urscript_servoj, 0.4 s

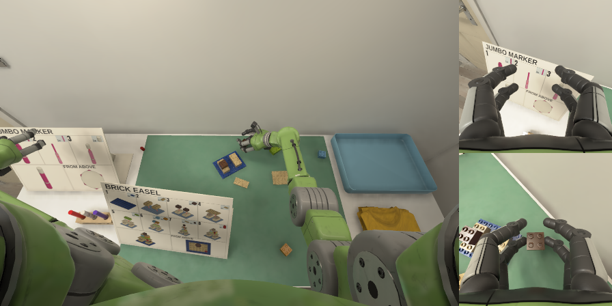R joints 2 6 37 31 67 -63 28, 631 -64 71, 43 60 -67, 81 -59 0, 25, tips 18 -21 146, 18 21 146, -18 22 147, -18 -22 147. L joints 65 -27 88 49 62 -83 68, 437 621 356, 77 28 -57, 34 -94 0, 62, tips 18 39 147, 18 -39 147, -18 -39 147, -18 39 147. Torso joints 805. Base. Head 0 60. Camera 100 1 873, 50 0 -87, 0 -100 0
servoj([0.0401, 0.1046, 0.6415, 0.5343, 1.1651, -1.1058, 0.4815]) # right
rq_move(204) # right
set_thumb([0.018, -0.021, 0.146]) # right
set_index([0.018, 0.021, 0.146]) # right
set_middle([-0.018, 0.022, 0.147]) # right
set_ring([-0.018, -0.022, 0.147]) # right
servoj([1.1418, -0.4685, 1.5330, 0.8622, 1.0882, -1.4509, 1.1952]) # left
rq_move(130) # left
set_thumb([0.018, 0.039, 0.147]) # left
set_index([0.018, -0.039, 0.147]) # left
set_middle([-0.018, -0.039, 0.147]) # left
set_ring([-0.018, 0.039, 0.147]) # left
set_torso([0.805])
set_base([0.000, 0.000, 0.0000])
set_head([0.0012, 1.0472])

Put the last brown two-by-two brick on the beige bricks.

servoj([-0.0130, -0.1333, 0.8366, 0.6743, 1.0592, -1.0519, 0.6698]) # right
rq_move(203) # right
set_middle([-0.018, 0.016, 0.146]) # right
set_ring([-0.018, -0.016, 0.145]) # right
servoj([1.1442, -0.4699, 1.5338, 0.8632, 1.0908, -1.4525, 1.1942]) # left
set_thumb([0.018, 0.040, 0.147]) # left
set_base([0.000, 0.000, 0.0001])
